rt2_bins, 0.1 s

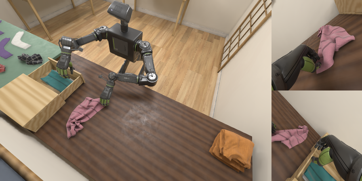R 591 -112 203, 16 6 -99, 94 31 17, 34, tips 15 22 124, 21 71 125, 4 71 125, -12 72 122, -28 74 109. L 580 150 17, 30 4 -95, -94 -14 -31, 9, tips 17 -37 124, 21 -60 126, 4 -61 125, -12 -61 122, -28 -63 110. Base. Camera 879 562 886, -51 -24 -83, -49 87 5

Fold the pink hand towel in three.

0 127 128 128 128 128 128 165 128 128 128 128 128 128 128 128 128 128 128 128 128 128 128 128 128 128 128 128 128 213 127 128 128 128 128 128 128 128 128 128 128 128 128 128 128 118 136 128
